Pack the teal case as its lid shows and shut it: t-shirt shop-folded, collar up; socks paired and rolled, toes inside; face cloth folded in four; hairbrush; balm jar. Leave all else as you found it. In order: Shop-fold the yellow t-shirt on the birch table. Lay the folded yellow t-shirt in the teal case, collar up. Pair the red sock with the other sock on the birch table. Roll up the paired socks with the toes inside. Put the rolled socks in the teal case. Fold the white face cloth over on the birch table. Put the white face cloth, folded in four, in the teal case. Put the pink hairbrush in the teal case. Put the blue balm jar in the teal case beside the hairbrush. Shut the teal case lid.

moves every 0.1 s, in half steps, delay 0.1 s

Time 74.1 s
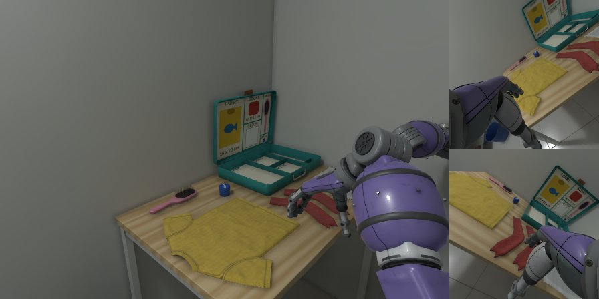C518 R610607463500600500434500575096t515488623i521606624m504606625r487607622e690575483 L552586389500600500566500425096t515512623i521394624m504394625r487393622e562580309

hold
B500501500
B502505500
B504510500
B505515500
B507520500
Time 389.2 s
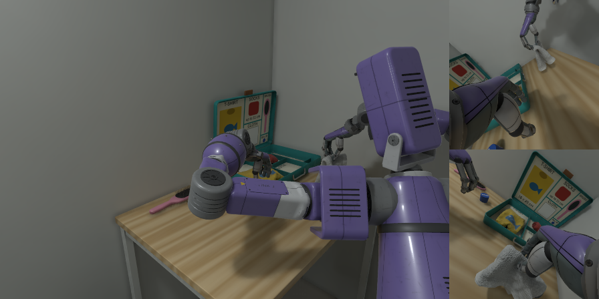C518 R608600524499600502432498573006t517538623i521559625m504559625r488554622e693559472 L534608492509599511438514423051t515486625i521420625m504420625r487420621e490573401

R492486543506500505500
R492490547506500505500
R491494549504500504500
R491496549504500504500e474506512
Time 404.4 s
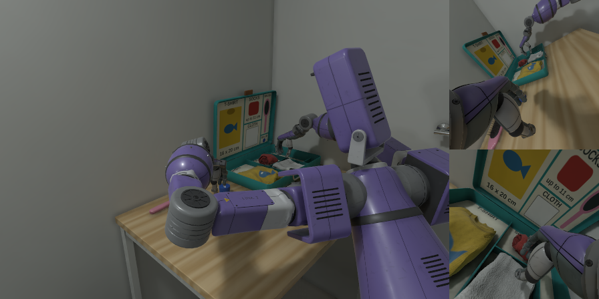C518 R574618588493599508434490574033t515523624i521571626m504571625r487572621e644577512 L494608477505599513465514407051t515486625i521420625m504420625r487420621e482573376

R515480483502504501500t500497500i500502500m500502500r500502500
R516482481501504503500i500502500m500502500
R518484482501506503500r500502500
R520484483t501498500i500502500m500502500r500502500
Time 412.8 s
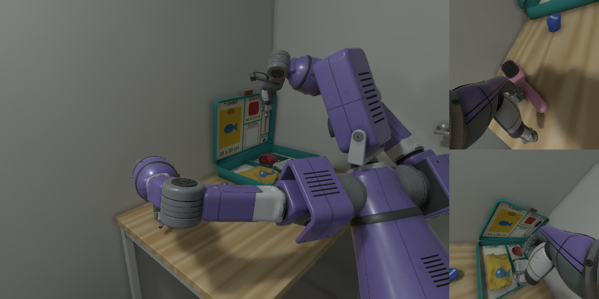C518 R539550520499599517497483598041t515519624i521575626m504575625r487576622e611535483 L445633467502596472507472404072t515497625i521410626m504410625r487409621e476573392

L523500503501518498500
L521500504498516499500
L521500504498514499500
L518500504500514500500
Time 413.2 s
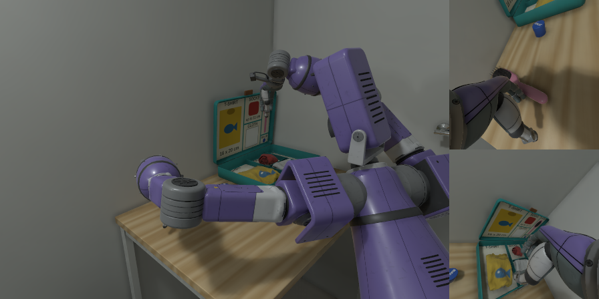C518 R539550520499599517497483598041t515519624i521575626m504575625r487576622e611535483 L450633467499596472495472404072t515497625i521410626m504410625r487409621e476573391

L515500505500512500500
L516500508500512500500
L514498507501512498500t500499500i500501500m500501500
L503484504504516497500t500497500
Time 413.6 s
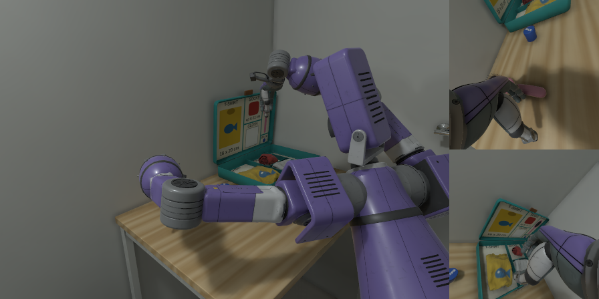C518 R539550520499599517497483598041t515519624i521575626m504575625r487576622e611535483 L453633469496596472486472405072t515497625i521410626m504410625r487409621e476574391

L490470502505520498500t501491500i500504500m500503500r501501500
L486466502507522499500t501486500i500508500m500505500
L486468502508524497500t500502500i500499500m500501500r500503500
L490478502509526496500t499506500i500498500
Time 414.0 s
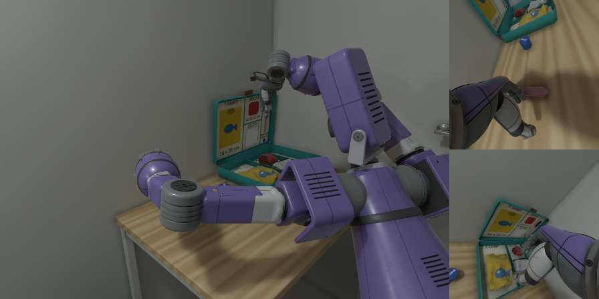C518 R539550520499599517497483598041t515519624i521575626m504575625r487576622e611535483 L451627470493597478471477407057t516486625i521416626m504414625r488410621e475575392

L497490501507528495500t499505499i500499499m500501500r500503500
L501496503507530495500m500501500
L503498504508532493500i500501500m500502500r500502500
L505498507509532491500t500497500i500502500
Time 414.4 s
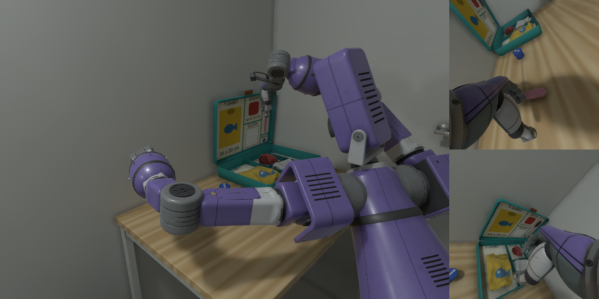C518 R539550520499599517497483598041t515519624i521575626m504575625r487576622e611535483 L451625470494599485451484414063t515492624i521414625m504414625r488413621e474578394

L511498510509534491500t500498500i500503500m500503500r500502500
L514500512509534491500t500495500i500503500m500501500r500502500
L515500514508532493500t500498500i500502500m500502500r500502500
L519500516508530493500t500497500i500502500r500502500
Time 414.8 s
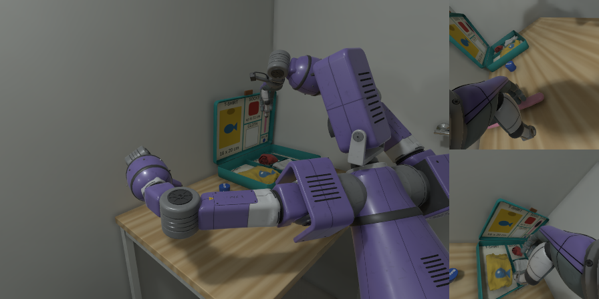C518 R539550520499599517497483598041t515519624i521575626m504575625r487576622e611535483 L453624473497600493430493429057t515488624i521417625m504416625r488416621e473584399

L520500519508528493500t500499500m500503500r500502500
L520500519508526493500t500496500i500502500m500501500
L521500520507526495500t500499500m500502500r500502500
L524500519505524494500t500497500i500502500
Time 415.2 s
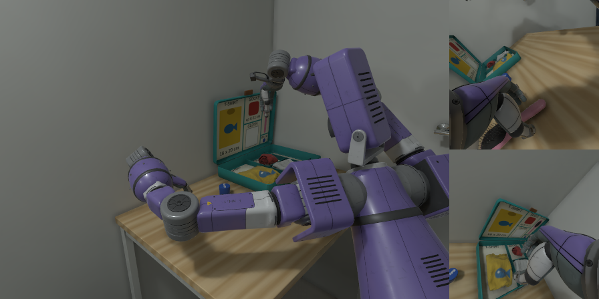C518 R539550520499599517497483598041t515519624i521575626m504575625r487576622e611535483 L458624478502600500415502447052t515486624i521419625m504418625r488418621e472592408

L522500518504520496500t500501500i500501500
L513500511504512497500
L504500504
hold
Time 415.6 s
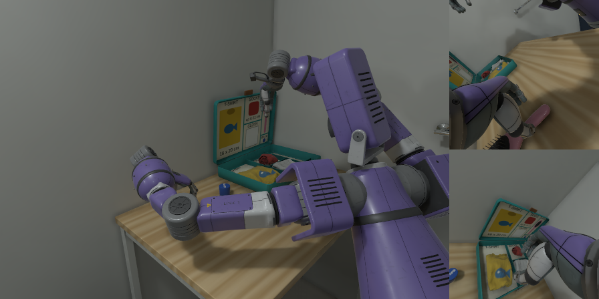C518 R539550520499599517497483598041t515519624i521575626m504575625r487576622e611535483 L462624480505600502411505456051t515486624i521420625m504419625r488419621e472595412

L500500500
hold
L497502501500496500500
L496506503500492500500
L496510504501490498500
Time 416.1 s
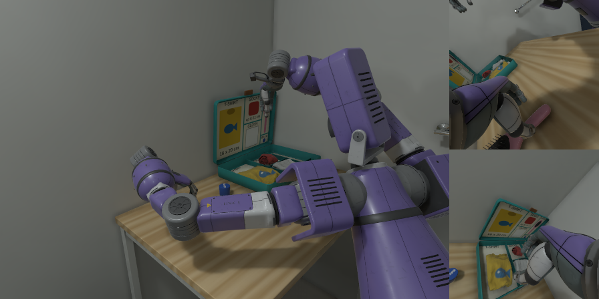C518 R539550520499599517497483598041t515519624i521575626m504575625r487576622e611535483 L461625480505600502412505454051t515486624i521420625m504419625r488419621e472595412

L497514505501490498500
L496516504500488500500
L496518503500486500500
L499522502501486498500
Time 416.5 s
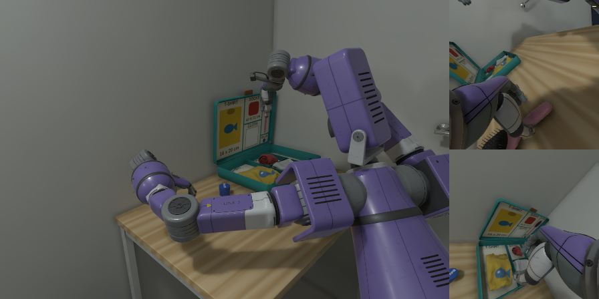C518 R539550520499599517497483598041t515519624i521575626m504575625r487576622e611535483 L460628481505600503417506445052t515486624i521420625m504419625r488419621e472594409

L499524502501488498500t500499500r500501500
L499524502t500500501m500501500
L500526500500498500500m499500500
L500526500i500501500m500501500
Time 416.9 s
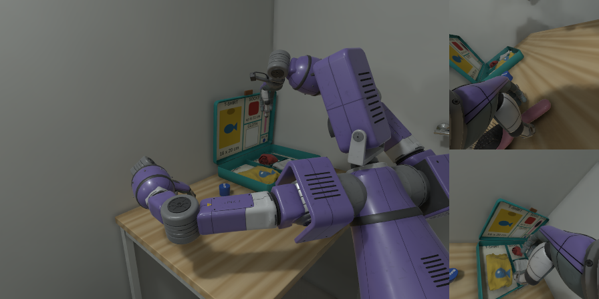C518 R539550520499599517497483598041t515519624i521575626m504575625r487576622e611535483 L460634482506600504420507441051t515486625i521420625m504420625r488420621e472593406

L500524500
L500514500t500499499
hold
L500502500
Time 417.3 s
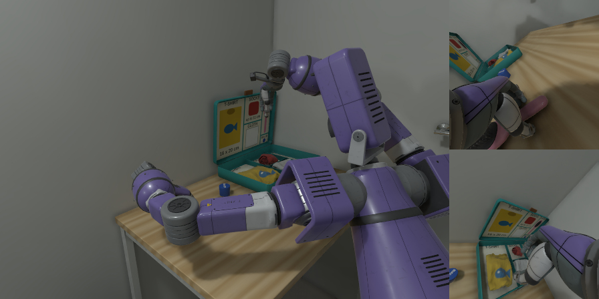C518 R539550520499599517497483598041t515519624i521575626m504575625r487576622e611535483 L460637482506600503420507441050t515486624i521421625m504420625r488420621e472594406

hold
Lt500497500i500502500m500503500r500503500
L500502500499498502500t500496500m500501500r500505500
L500502500499496502500t501486498i500507499m500504499r500506500
L500502500t502475495i500514498m500507498r500505500
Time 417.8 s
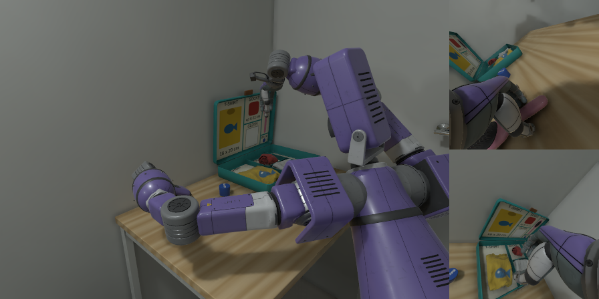C518 R539550520499599517497483598041t515519624i521575626m504575625r487576622e611535483 L460637482505600503420506440046t515483624i521423625m504422625r488424621e472593406

Lt503465489i499520496m500512498r500504500
Lt503472490i499518496m500511498r500505500
Lt502481494m500508499r500506500
L500500500499500502500t503477491i500522494m500509498
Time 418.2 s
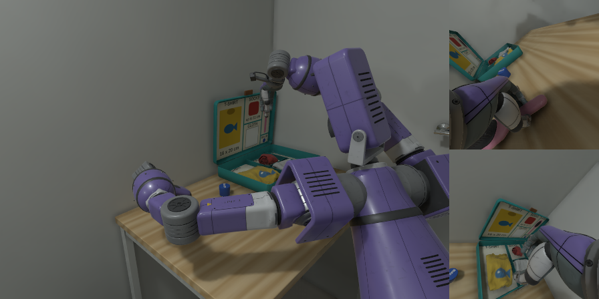C518 R539550520499599517497483598041t515519624i521575626m504575625r487576622e611535483 L460637482505600503421506439022t515467622i520429625m504430624r488430621e472593405

Lt503475490
Lt504470487i500523493m500511497r500505499
hold
hold
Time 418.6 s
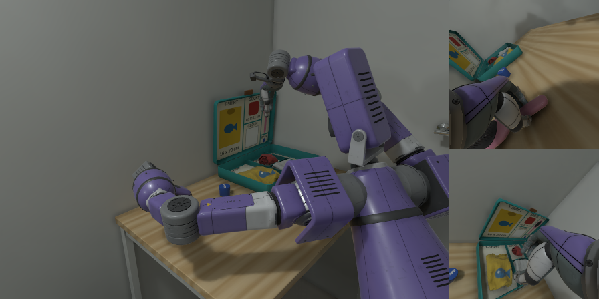C518 R539550520499599517497483598041t515519624i521575626m504575625r487576622e611535483 L460637482504600503421505439022t516468623i521431625m504432624r488433622e472593405

hold
Lt504468485
hold
hold
L500498500
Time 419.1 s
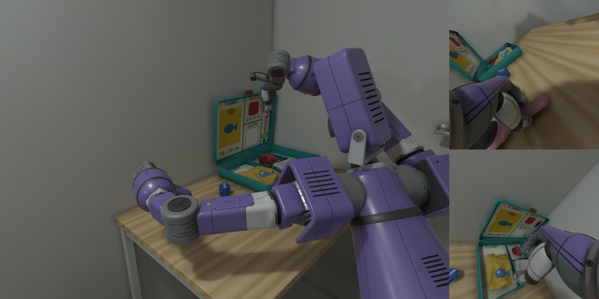C518 R539550520499599517497483598041t515519624i521575626m504575625r487576622e611535483 L460637482504600503421505439021t516468623i522432625m504432625r487433622e472593405

L500494500
L500488500
L500486500
L502484501500498500500
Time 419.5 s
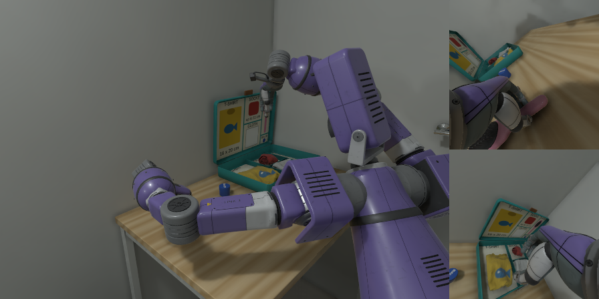C518 R539550520499599517497483598041t515519624i521575626m504575625r487576622e611535483 L460635481504600503421505439021t516468623i522431625m504432625r487434621e472593405

L502484501
L503484499500496500500
L505484498t503469486i498523492m501510496
L508486497500496500500
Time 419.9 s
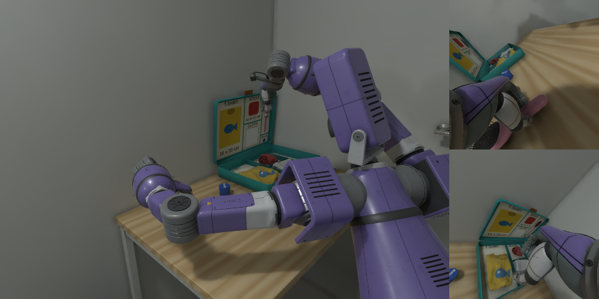C518 R539550520499599517497483598041t515519624i521575626m504575625r487576622e611535483 L461632481504600502422505437021t516468623i521431625m504432625r487435621e472591404

L508488497500496500500
L508490497503496499500
L506490496
L504494497500498500500
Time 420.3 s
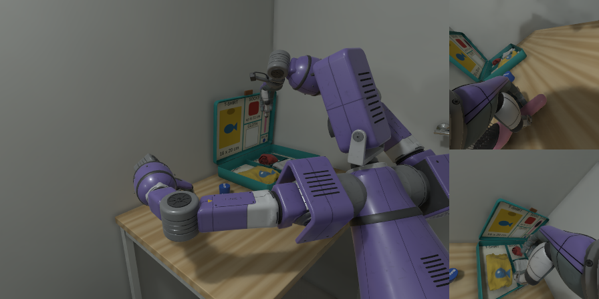C518 R539550520499599517497483598041t515519624i521575626m504575625r487576622e611535483 L463629481504600503424505435021t516468623i520431625m504432625r488436621e472588402

hold
L500500500
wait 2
L503496499
L507490499500498500500t502469486r500500501
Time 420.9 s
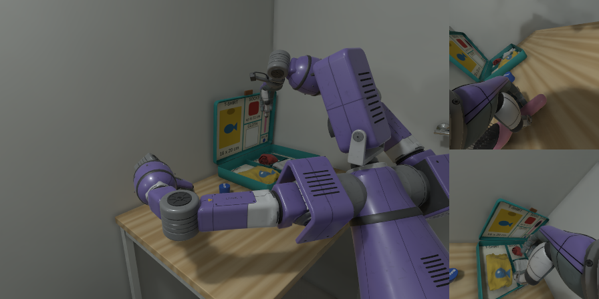C518 R539550520499599517497483598041t515519624i521575626m504575625r487576622e611535483 L463629481504600503424505435021t516468623i520431625m504432625r488436621e472587401

L509486500
L512486499502498501500
L512484499502496501500r500502500
L513484500500496500500
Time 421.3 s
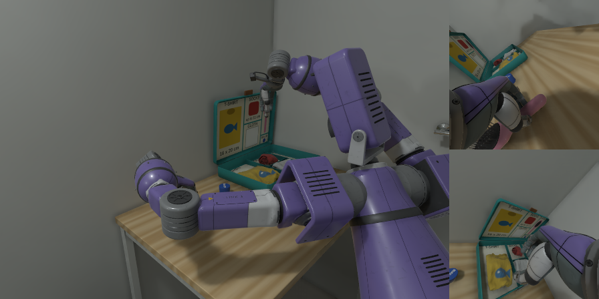C518 R539550520499599517497483598041t515519624i521575626m504575625r487576622e611535483 L465626480504600503425505434021t516468623i520431625m504432625r487435622e473584399

L513484500500496500500
L513484500500496500500
L512484499500496500500
L510484498e502496492
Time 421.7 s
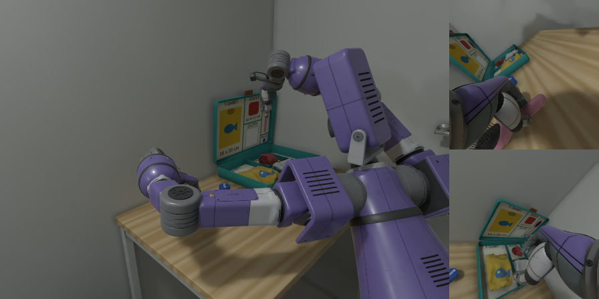C518 R539550520499599517497483598041t515519624i521575626m504575625r487576622e611535483 L468623480504600503427505431021t516468623i519431625m504432625r487436622e473581397

L510486498500498500500
L509490500500498500500
hold
hold
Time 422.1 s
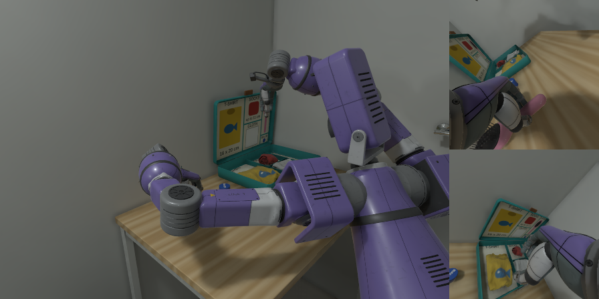C518 R539550520499599517497483598041t515519624i521575626m504575625r487576622e611535483 L470621480504600503429505430021t516468623i519431625m504432625r487436622e474580396

hold
L511494505500496500500
L520486510502492501500
L526482511502492501500
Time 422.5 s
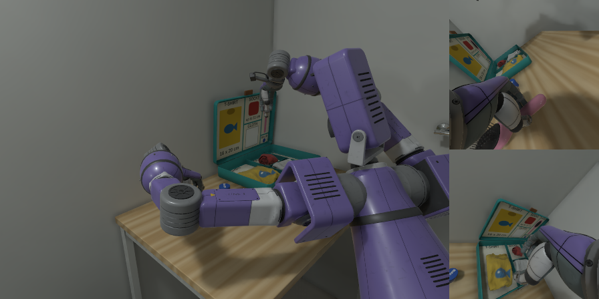C518 R539550520499599517497483598041t515519624i521575626m504575625r487576622e611535483 L471620481504600503430505429021t516468623i519431625m504432625r487436622e474580396

L528482512501492498500
L529482514501490498500
L532480516503488499500
L537478516502488501500
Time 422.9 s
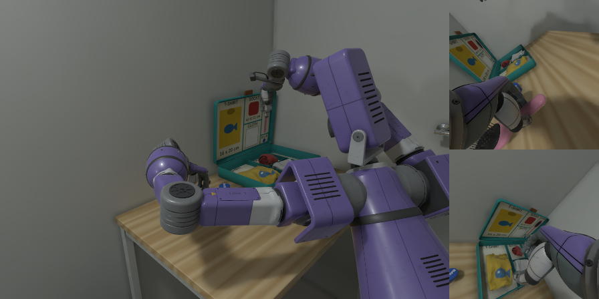C518 R539550520499599517497483598041t515519624i521575626m504575625r487576622e610535483 L478615484504600504436506423021t516468623i519431625m504432625r487436622e474578395

L537476516500488500500
L538478517501486498500
L537478516503488499500t501469486m500511496r500502500
L537478516502488501500
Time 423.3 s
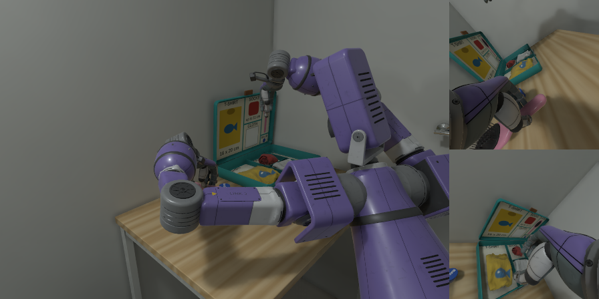C518 R539550520499599517497483598041t515519624i521575626m504575625r487576622e610535483 L487610487504600505444506417021t515468623i519431625m504432625r487436622e474578395

L534480517500488500500
L530482515501490498500r500499500
L528482512501490498500
L526484511502492501500
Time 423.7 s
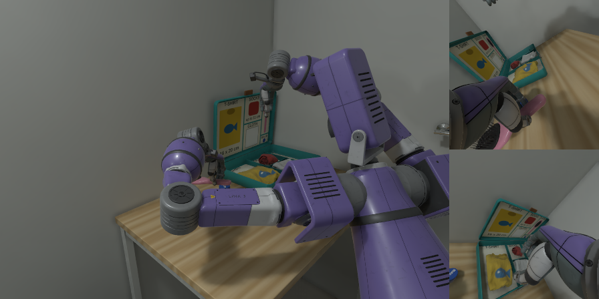C518 R539550520499599517497483598041t515519624i521575626m504575625r487576622e610535483 L493606490504600505451507413021t514468623i519431625m503432625r487435623e473581398

L523486512502492501500i501523492r500503499
L514490507
hold
hold
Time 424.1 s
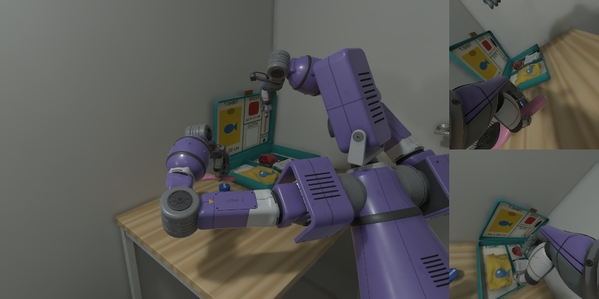C518 R539550520499599517497483598041t515519624i521575626m504575625r487576622e611535483 L497604492503600506454507411021t514468623i521432625m503432625r487435622e473585401

hold
B501499496
B505496484
B510491467
B515487451
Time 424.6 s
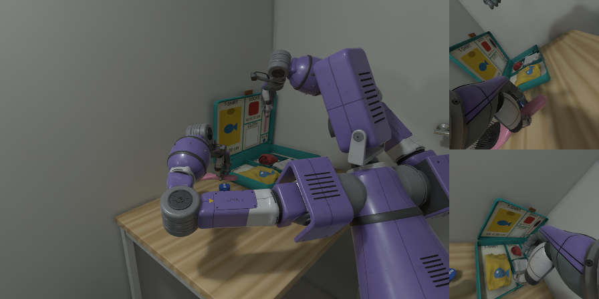C518 R544550523500598517500483598041t515519624i521575626m504575625r487576622e616535485 L500604496504600506451507413021t514468623i521432625m504432625r487435622e474585409

B518484440
B519482433
B519481433
B518482437
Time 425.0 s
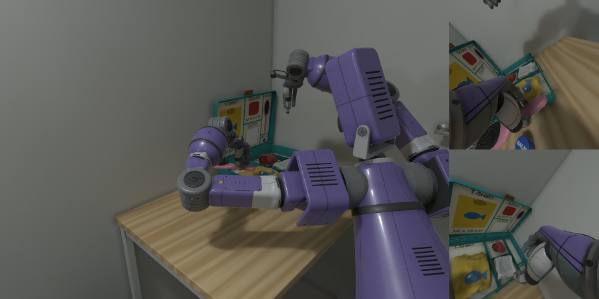C518 R568550539503599517516483597041t515519624i521575626m504575625r487576622e631535489 L521604519505600505438507421021t514468623i521432625m504432625r487435622e480585434

Lt504469486 B516485447
B512490460
B507494476
hold
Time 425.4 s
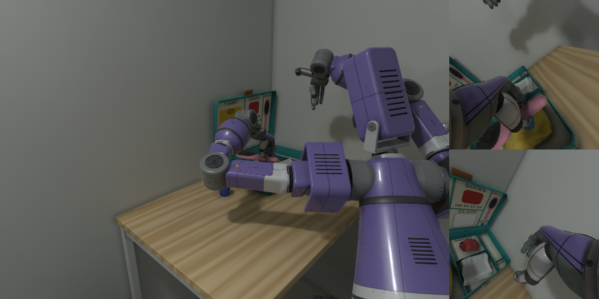C518 R597550551505599516531483593041t515519624i521575626m504575625r487576622e651535491 L547604539505600504426507433021t515468623i521432625m504432625r487435622e493586462

hold
L498500499
hold
hold
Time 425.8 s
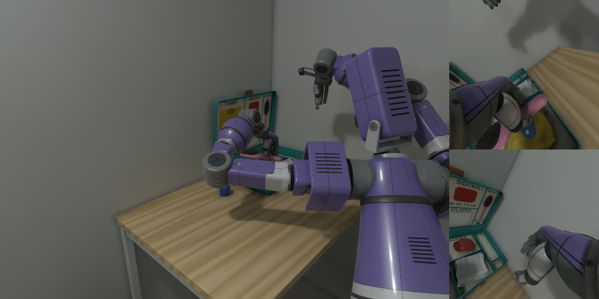C518 R599550551505599516533483593041t515519624i521575626m504575625r487576622e652535491 L549604540505600505425507434021t515468623i521432625m504432625r487436622e494585464

hold
hold
L510500512
L521500526502500501500
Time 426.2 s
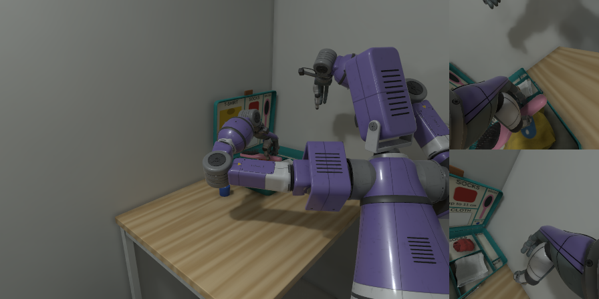C518 R599550551505599516533483593041t515519624i521575626m504575625r487576622e652535491 L549604540505600505426507434021t515468623i521432625m504432625r487436622e495588466

L525500535502498501500
L525500535502498501500
L527500531504500502500
L526500533504500502500
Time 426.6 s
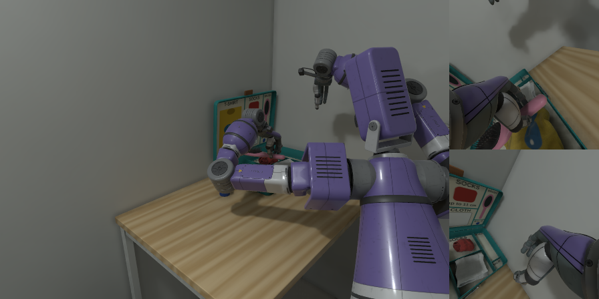C518 R599550551505599516533483593041t515519624i521575626m504575625r487576622e652535491 L554604547505600505426508433021t515468623i521432625m504432625r487436622e499597477

L529502537504498502500
L529502539
L531502540504498502500
L530502542
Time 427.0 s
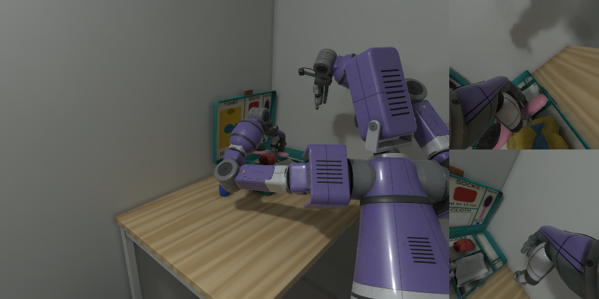C518 R599550551506599516533483593041t515519624i521575626m504575625r487576622e652535491 L560605555504600507426508433021t515468623i521432625m504432625r487436622e505602488

L531502545504498500500
L533502546
L535502547504498502500
L536502549
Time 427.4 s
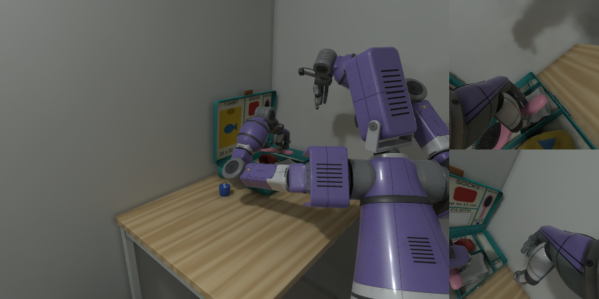C518 R599550551506599516533483593041t515519624i521575626m504575625r487576622e652535491 L568605565504600509427509432021t515468623i521432625m504432625r487436622e515604499

L537504552504498500500
L535504551506498501500
L537504552
L537504552504500500500m501511495r501501500
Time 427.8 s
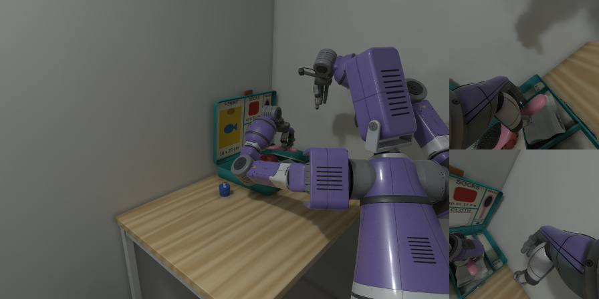C518 R599550551506599516533483593041t515519624i521575626m504575625r487576622e652535491 L575606575503599511428510431021t515468623i521432625m504432625r487436622e522604506

L537506556504500500500
L537508556504500502500
L536508554505500503500
L536510554r500499500
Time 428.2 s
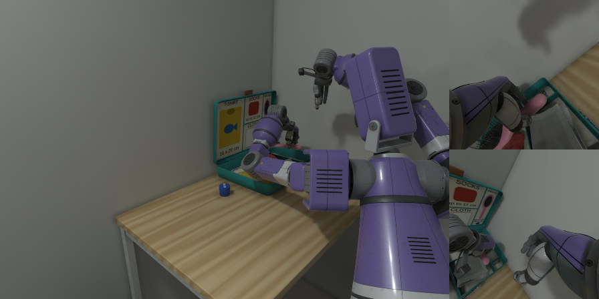C518 R599550551506599516533483593041t515519624i521575626m504575625r487576622e652535491 L584608589502599513428511432021t515468623i522432625m504433624r488436622e534602515

L532512552504500500500
L529512546504500500500
L527512540504500500500r500507498
L523512538504500500500
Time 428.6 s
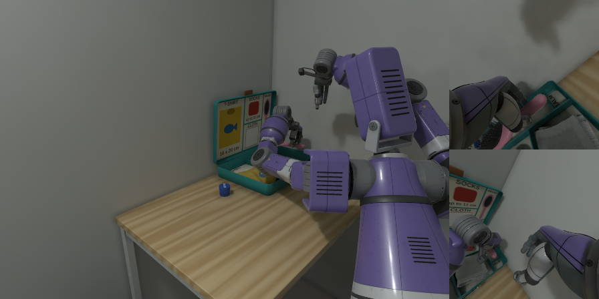C518 R599550551506599516533483593041t515519624i521575626m504575625r487576622e652535491 L591611599502599516428512432021t515468623i522432625m504433624r488436622e544600519

L520514532504500502500m500509497r500504499
L515516528504500502500r500499500
L512518524i498524492r500496501
L512524521t504469486r500499500
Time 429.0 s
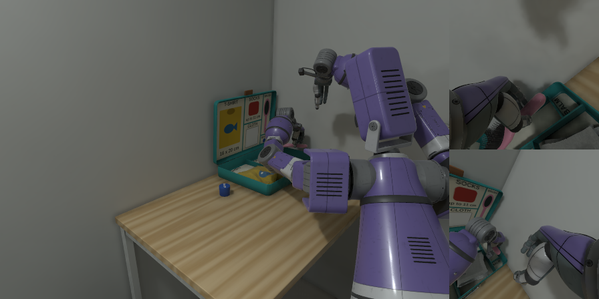C518 R599550551505599516533483593041t515519624i521575626m504575625r487576622e652535491 L595614606501598518428513432020t515468623i521432625m504434624r487439621e550599521

L509530518r500503499
L507534513
L504524509
L501508503r500499500
